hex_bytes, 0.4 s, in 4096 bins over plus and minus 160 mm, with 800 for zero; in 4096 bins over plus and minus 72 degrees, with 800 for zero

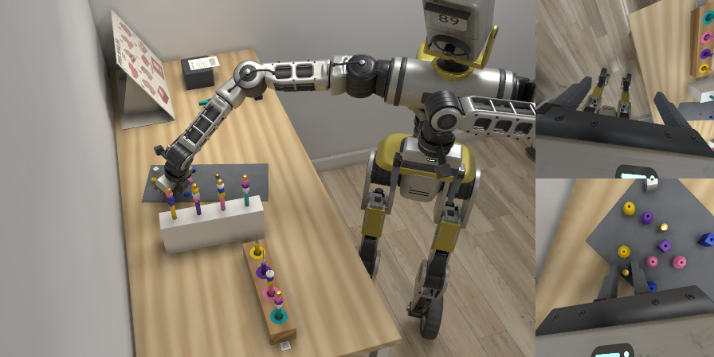R -323 1092 1074, -31 93 21, 56 0 83, 23. L 317 773 764, 0 100 0, -96 0 28, 110. Base. Camera 1113, -1 69 72, 100 2 0

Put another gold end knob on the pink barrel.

7FD7FE808800800800ECB800800800800800800000800800800
